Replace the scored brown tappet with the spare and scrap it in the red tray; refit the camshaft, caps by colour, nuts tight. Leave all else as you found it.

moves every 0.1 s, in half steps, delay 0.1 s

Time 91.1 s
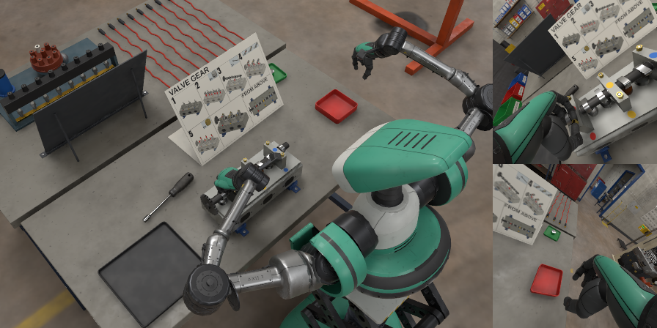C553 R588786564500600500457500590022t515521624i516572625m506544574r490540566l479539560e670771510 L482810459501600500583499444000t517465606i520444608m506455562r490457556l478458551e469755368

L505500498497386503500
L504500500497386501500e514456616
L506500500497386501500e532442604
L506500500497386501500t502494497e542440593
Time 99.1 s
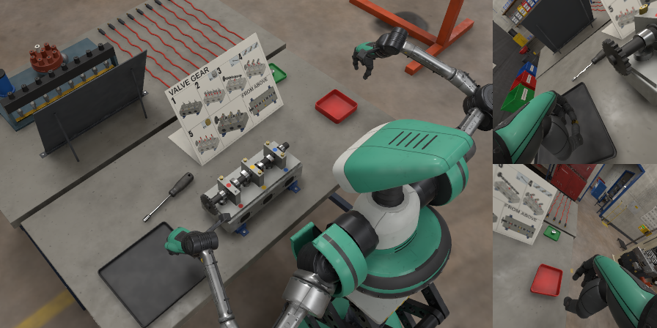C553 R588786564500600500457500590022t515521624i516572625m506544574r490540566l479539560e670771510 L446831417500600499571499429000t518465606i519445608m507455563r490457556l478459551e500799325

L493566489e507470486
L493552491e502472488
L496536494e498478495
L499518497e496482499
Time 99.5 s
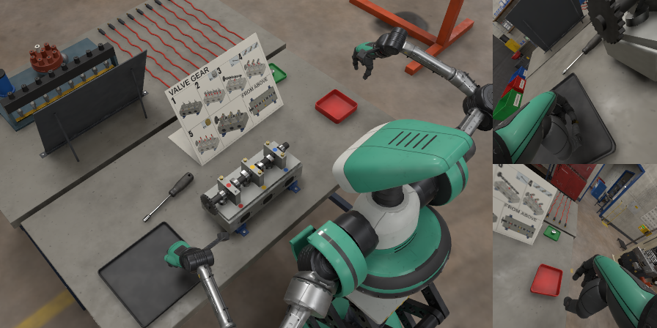C553 R588786564500600500457500590022t515521624i516572625m506544574r490540566l479539560e670771510 L445843415500600500569500427000t518466606i519445608m507455563r490457556l478459551e501794323

L500508500
hold
hold
hold
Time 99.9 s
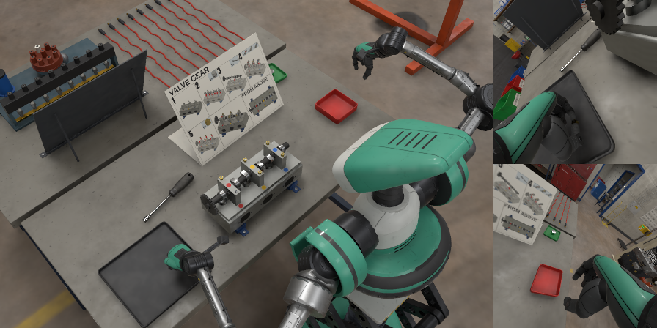C553 R588786564500600500457500590022t515521624i516572625m506544574r490540566l479539560e670771510 L445846415500600500569500428000t518466606i519445608m507455563r490457556l478459551e500792322

L500508500
L501518498e496488500
L501520498e493484502
L500514500e494484500
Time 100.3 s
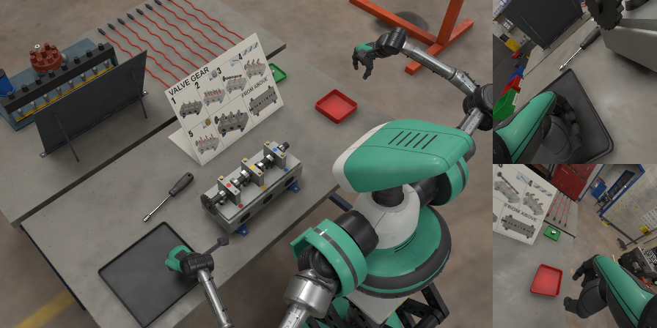C553 R588786564500600500457500590022t515521624i516572625m506544574r490540566l479539560e670771510 L445849415500600500569500428000t518466606i519445608m507455563r490457556l478459551e499790322

hold
hold
hold
L500500500500504500500t501498500i501503499
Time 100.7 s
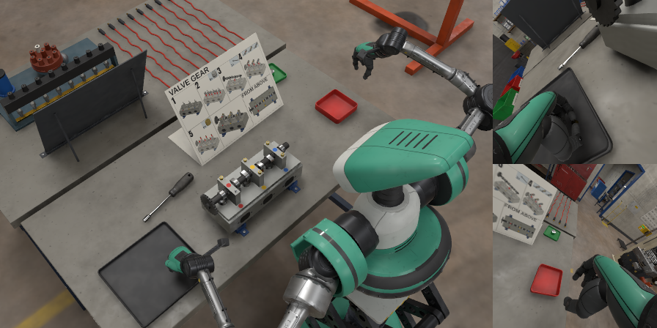C553 R588786564500600500457500590022t515521624i516572625m506544574r490540566l479539560e670771510 L444849415500600500569500428000t518466606i519445607m507455563r490457556l478459551e499789322

L500500500500508500500t499500500i500501500
L500498500500502500500t500501500i500499500
L501498498500494500500t500502500i500498500
Lt501503500i500498499
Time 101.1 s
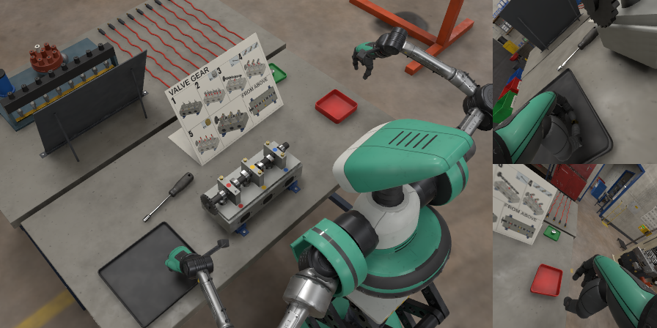C553 R588786564500600500457500591022t515521624i516572625m506544574r490540566l479539560e670771510 L444849415500600500568500427003t518467606i519443608m507455563r490457556l478459551e499789322

Lt500503501i499497500
Lt500503500i499495500m500500501r500501501l500500501
Lt499501499i499495500m500501505r500502504
L499496502t500499499m500502507l501502505
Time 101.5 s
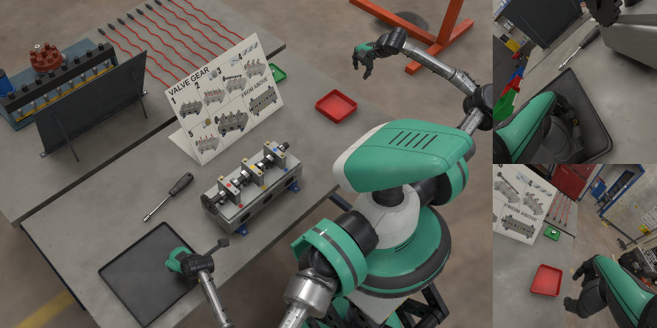C553 R588786564500600500457500590022t515521624i516572625m506544574r490540566l479539560e670771510 L444849415500600500569500427008t518471606i518439608m507456565r490458557l478459552e499789322

L502476505t500499500m500501507r500501506l500501503
L504454508m500500506r500501505l501502504
L505432510r500501504l501502503e497502503
L506414513498504499500l501501503e492504505
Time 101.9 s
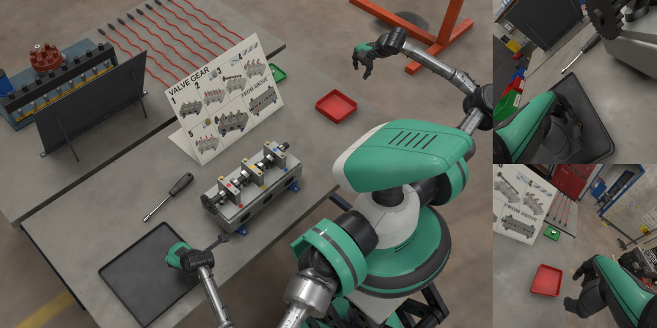C553 R588786564500600500457500590022t515521624i516572625m506544574r490540566l479539560e670771510 L445842416500600500569501427007t518470606i518437608m507457572r490460563l479461556e499788322

L508402518498526499500m500500501r500500502e483500511
L508396520501552498500e475494516
L510396525501572498500l500500501e461484524
L513398535500586500500e443472538
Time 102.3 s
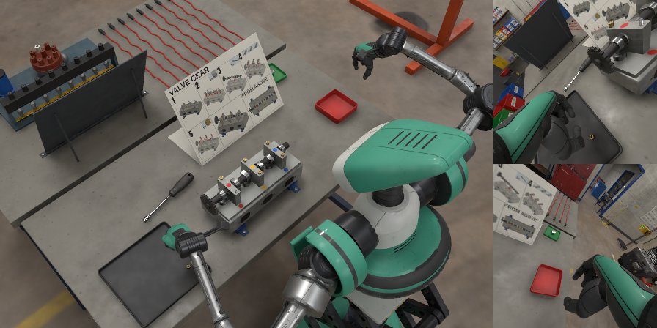C553 R588786564500600500457500590022t515521624i516572625m506544574r490540566l479539560e670771510 L447821420500600500548500412008t518470606i518437608m507457574r491460566l479461559e496788324

L521410553500592500500e428458554
L529426571501594498500
L539452585501592498500
L543474595501592498500
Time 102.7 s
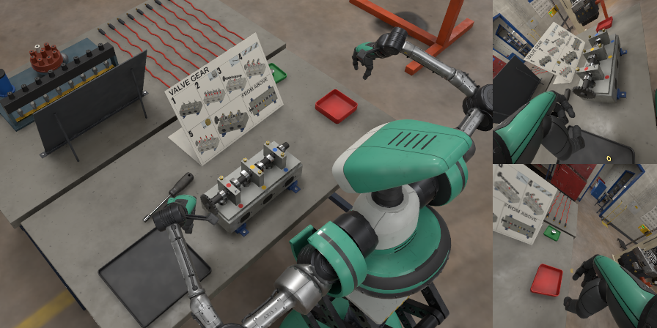C553 R588786564500600500457500590022t515521624i516572625m506544574r490540566l479539560e670771510 L454803435500600500474500403008t518470606i518437608m507457574r491460566l479461559e478776340

L546490599500592500500
L546496599502590501500e449436626
L545500596503590499500e460448636
L543502591503590499500e472462648
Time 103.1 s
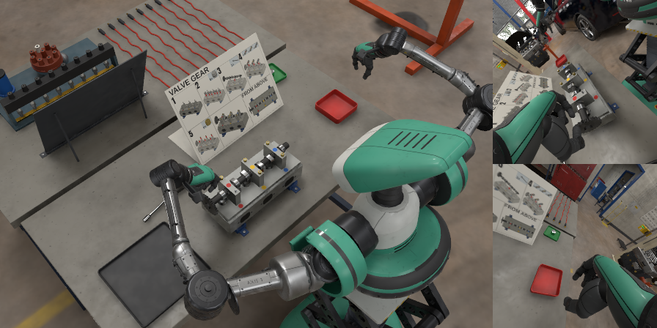C553 R588786564500600500457500590022t515521624i516572625m506544574r490540566l479539560e670771510 L462801453500600499424499435008t518470606i518437608m507457574r491460566l479461559e469765359

L539506579500590500500e487478644
L533510566500590500500e501488639
L525516548502590501500e512494622
L517524528502584501500e515504597
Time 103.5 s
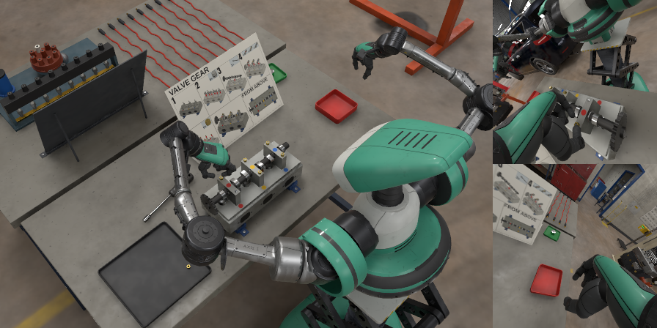C553 R588786565500600500457500591022t515521624i516572625m506544574r490540566l479539560e670771510 L471804470500600500400500505008t518470606i518437608m507457574r491460566l479461559e467759396

L508518512500554500500
L501510503500520500500
L499504497
hold
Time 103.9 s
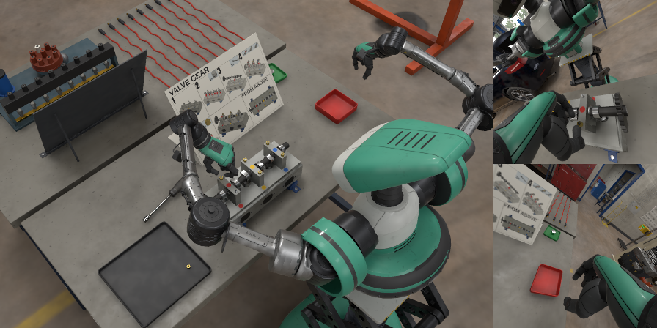C553 R588786564500600500457500590022t515521624i516572625m506544574r490540566l479539560e670772510 L472807472501600500404501529008t518470606i518437608m507457574r491460566l479461559e468760403

hold
hold
L500510500
L501520498
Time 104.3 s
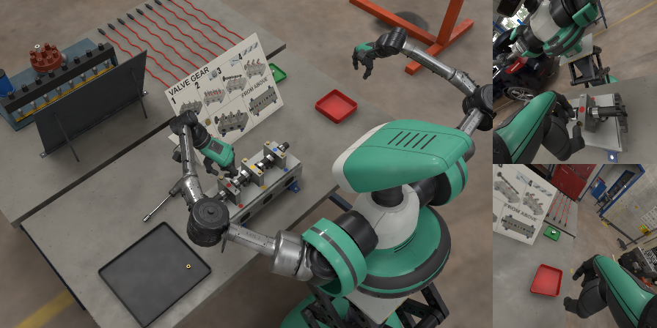C553 R588786564500600500457500590022t515521624i516572625m506544574r490540566l479539560e670772510 L472808472500600500404500529008t518470606i518437608m507457574r491460566l479461559e468761403

L501520498
L500514500t499497500i500503500
L500508500499494502500t500495500i501505500
L500502500499490502500
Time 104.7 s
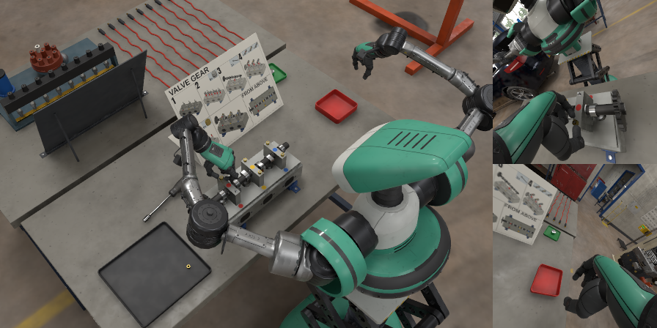C553 R588786564500600500457500590022t515521624i516572625m506544574r490540566l479539560e670772510 L472811472500600500404500527004t518467606i518439608m507457574r491460566l479461559e468762403

L501498498500492500500t500497500i501505500
Lt500503500i500505500
Li500505500
L500500500t500499499i500501499
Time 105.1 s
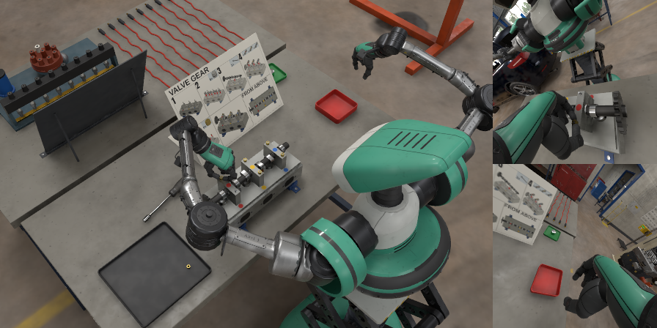C553 R588786564500600500457500590022t515521624i516572625m506544574r490540566l479539560e670772510 L472811472500600500403500524002t518468607i519444608m507457574r491460566l479461559e467762402

L499500502502492501500t501495498i501503497m500500498r499500498l500499499
L497500501502454501500t500492497i501505496m500500497r500500497l501500497e491498460
L496500500500414500500i501506496m500500497r500500497l501500497
L496498499500392500500t500493497i501508497m500500497r500500497l501500497e490494402
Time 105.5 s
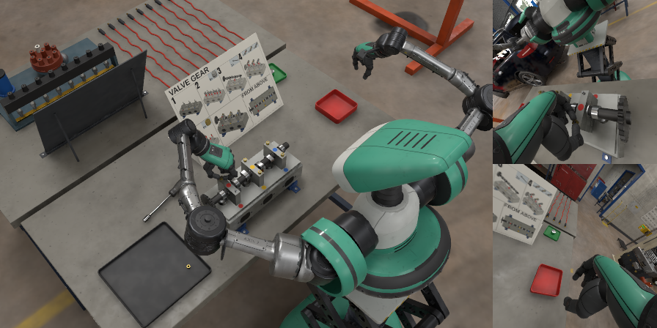C553 R588786565500600500457500590022t515521624i516572625m506544574r490540566l479539560e670772510 L472811472499600500400499491000t518465606i519444607m507457571r490460563l479461557e466762394

L496498499500388500500m500500497r500500497l500500497
L495498496500388500500m500500497r500500497
L497500497503388499500i502508495m500500497r500500497l500500498e510500404
L497500497502394501500m500500497r500499497l500499498
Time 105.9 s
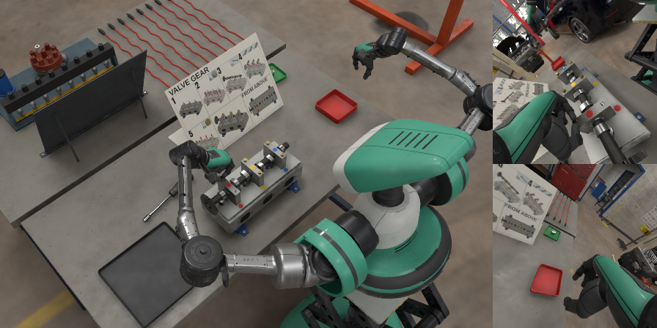C553 R588786564500600500457500591022t515521624i516572625m506544574r490540566l479539560e670771510 L471811472499600499439499421000t517465606i519444608m507457567r490460559l479461554e466761373

L498500495502400501500
L500500496502404501500m500500497l500499499e514490456
L501500496500408500500m500499498r499499499l500499499
L501500496500410500500
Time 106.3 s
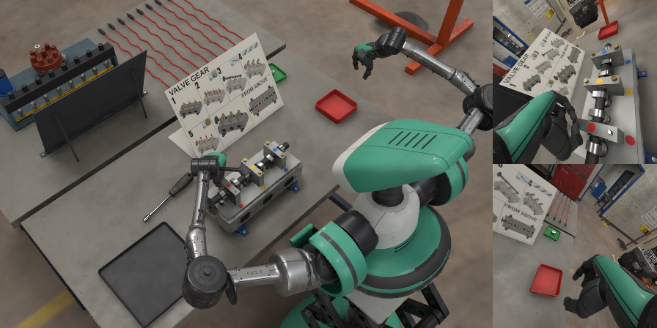C553 R588786564500600500457500590022t515521624i516572625m506544574r490540566l479539560e670771510 L471811472500600500506500400000t517465606i520444608m507456564r490459557l479460552e469759363

L501500496500406500500e497498514
L504500495499402502500m500499499r500499499l500499499
L503500497499396502500
L505500498499392502500
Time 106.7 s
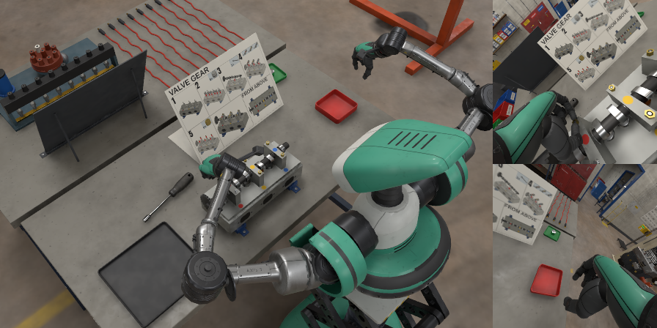C553 R588786564500600500457500590022t515521624i516572625m506544574r490540566l479539560e670771510 L471810471501600500570500429000t517465606i520444608m507455563r490458556l478459551e468756369

L505500498497388501500e505450602
L505500498497388501500
L506500500497388501500e521458615
L506500500497388501500
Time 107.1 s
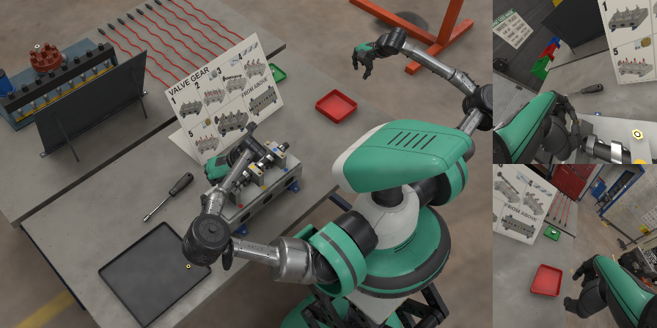C553 R588786564500600500457500590022t515521624i516572625m506544574r490540566l479539560e670771510 L471811471501600501600499503001t517465606i520444608m507455563r490458556l478458551e470747391

L506500500497388501500e529480600
L506502502497388501500t502495498i501507496r500499500e535480590
L506500502497388501500t500498499i500503499e539478579
L506500502497392501500t499500500i500500501r500501500e539478566
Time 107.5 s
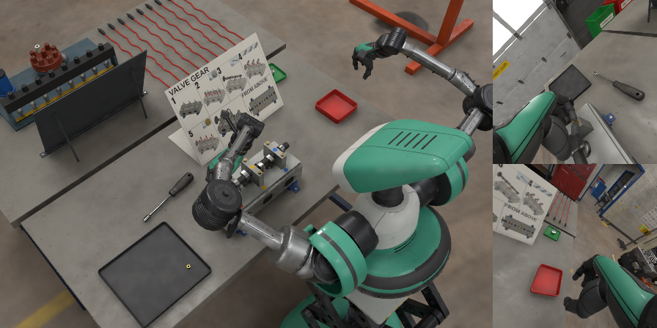C553 R588786564500600500457500591022t515521624i516572625m506544574r490540566l479539560e670771510 L472811471500600501565499576001t518465606i520444608m507455563r490457556l478458551e477743409

L503500503498428499500t499501500i499499500r500501500e529484543
L501500503500478500500t500502501i500498500
L501500498500538500500t500504501i500498499
L499498497500586500500t500505501i500496500
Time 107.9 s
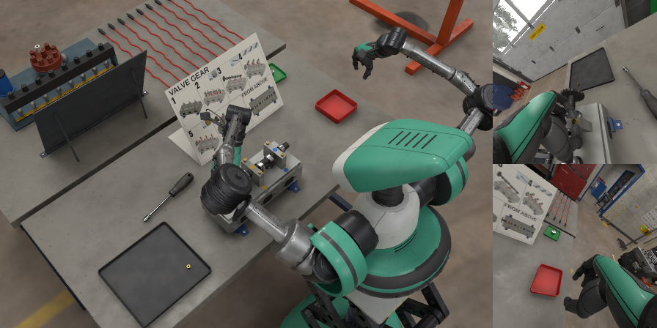C553 R588786564500600500457500590022t515521624i516572625m506544574r490540566l479539560e670771510 L472811471500600500543500590003t517467606i519442608m507455563r490458556l478458551e481741414

L497498497500608500500t500502499i500496500
L496498499500612500500i499496500m500501504r500501502l500501501
L496498499500612500500i499498500m500502507r500501506l501502505
L498498499500612500500t501499500m500502508r500501506l500501504
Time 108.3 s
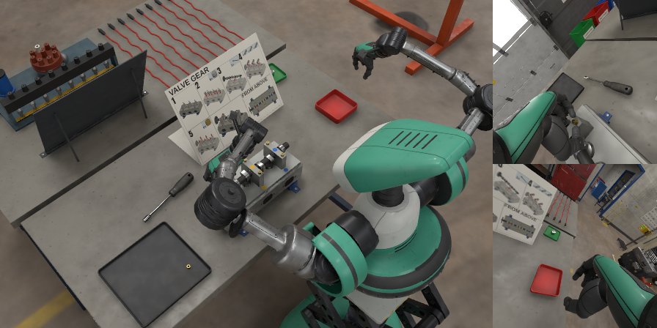C553 R588786564500600500457500590022t515521624i516572625m506544574r490540566l479539560e670771510 L472811471500600500597500523008t517470606i519437608m507456567r490459559l478460552e476739397

L498498499501612498500i499500500m500500506l501502504
L497498501501612498500m499499504r500500502l500501504
L497498501503612499500r500500502l501500504
L497500501503612499500m500500502r500500502
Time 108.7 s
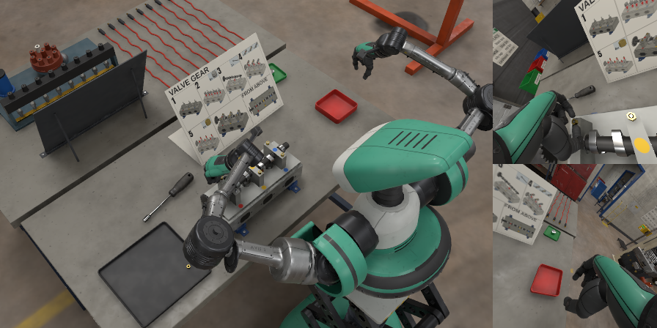C553 R588786564500600500457500590022t515521624i516572625m506544574r490540566l479539560e670771510 L471810471500600499583499444007t518469606i518437608m506456573r490459563l479461558e470748375

L497500501503606499500r500500502
L497500501503598499500r500500502l500500501
L497500501503594499500
L497498503503590499500
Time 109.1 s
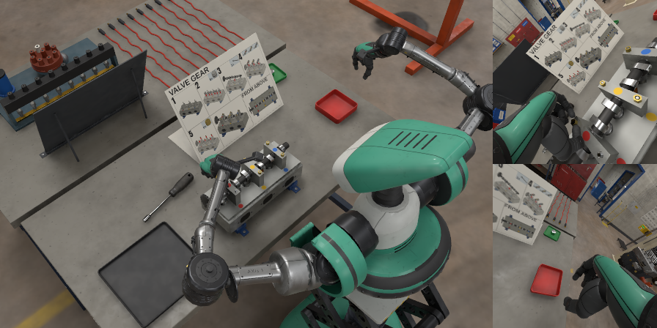C553 R588786564500600500457500590022t515521624i516572625m506544574r490540566l479539560e670771510 L471811471499600499522499402007t518469606i518437608m506457574r490460566l479461560e469759363

L499500504501590496500e490530509
L499500502501594496500e482540530
L499502502501600498500
L499500502499606497500
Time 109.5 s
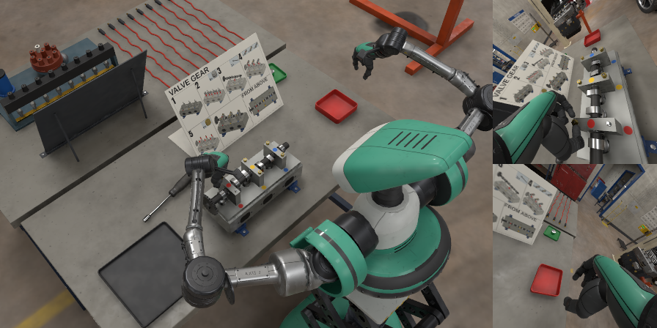C553 R588786564500600500457500590022t515521624i516572625m506544574r490540566l479539560e670772510 L471811472498600500462499407007t518469606i518437608m506457574r490460566l479461560e467764366

L504500501499610497500t500499501i500502500
L506500502500612496500t500495501i501505500
L506500502499614497500t500495500i501505500
L504500500499614497500i501505500e508498610
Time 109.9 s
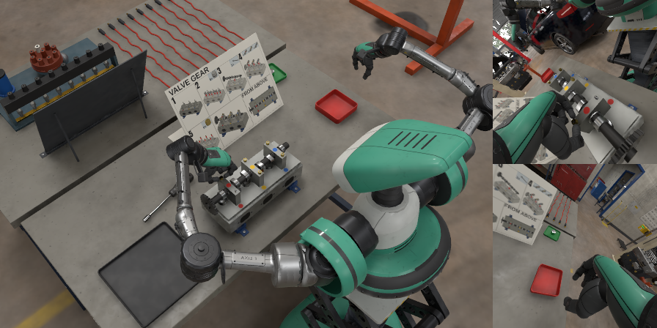C553 R588786564500600500457500591022t515521624i516572625m506544574r490540566l479539560e670771510 L471811472499600501403499474002t518466607i518441608m506457574r490460566l479461560e465767388

L504500500498610499500t500503500i501505500
L504498500496576499500t500503499i500501499
L504500500496532499500t500499498i500503497m500500499r500500499l500500499
Lt500494497i500505496m500500497r500500497l500500497
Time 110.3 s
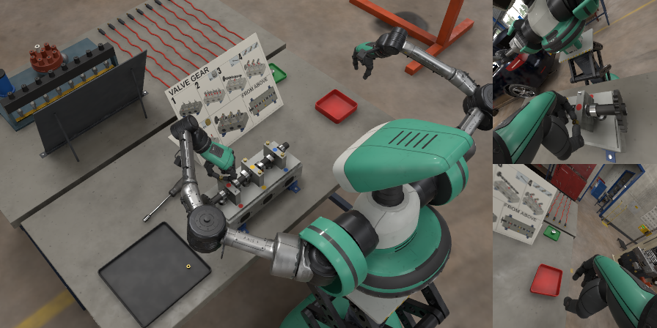C553 R588786565500600500457500590022t515521624i516572625m506544574r490540566l479539560e670771510 L472811472500600500404500529002t518467606i519444607m506457574r490460566l479461560e467767402

Lt501493497i501506497l501500497
Lm500500497r500500497
Lt500493497i501507497m500500497r500500497l501499498
L498500499500482500500m500500497l500500498
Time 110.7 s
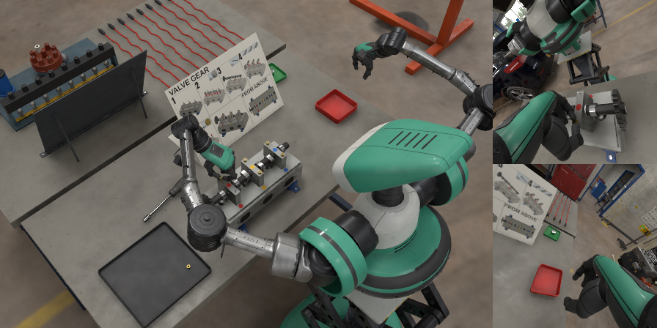C553 R588786564500600500457500591022t515521624i516572625m506544574r490540566l479539560e670771510 L472811472500600500404500529000t518465606i519444607m507456570r490460562l479460556e467767403

L498500499499440502500m500500497r500500497l500500498e489498449
L496500499499404502500t501493497m500500497l500500498
L496500499500388500500m500500497r500499497l500499498e489496398
L494500498503386499500
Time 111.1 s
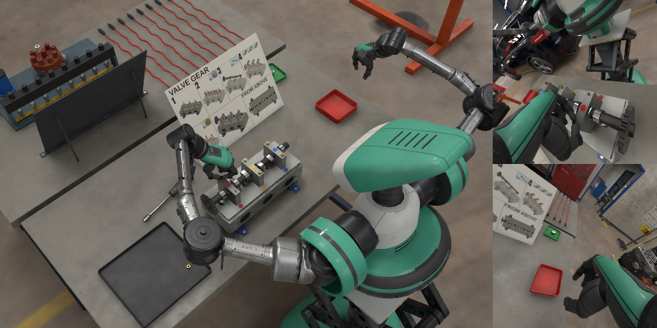C553 R588786564500600500457500590022t515521624i516572625m506544574r490540566l479539560e670771510 L472811472499600499402499480000t517465606i519444607m507456567r490460559l479460554e465767393

L495500496503386499500m500500497r499499498l500499498
L497500497500388500500
L497500497500392500500e513496419
L500500496502396501500m500499499r500499499l500499499
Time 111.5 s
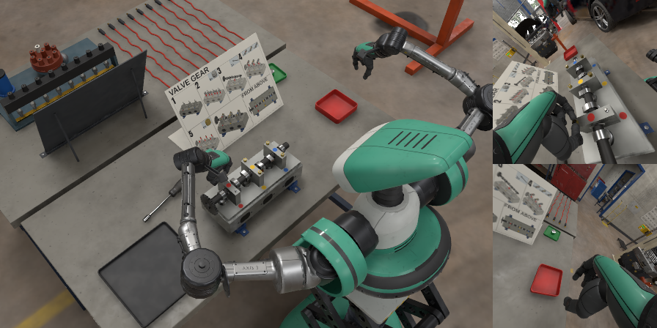C553 R588786564500600500457500590022t515521624i516572625m506544574r490540566l479539560e670771510 L471811472500600499458499409000t518465606i519444607m507456563r490459557l478459552e466766369

L500500496502402501500
L501500496500404500500e508488478
L501500496500404500500
L503500497499402502500
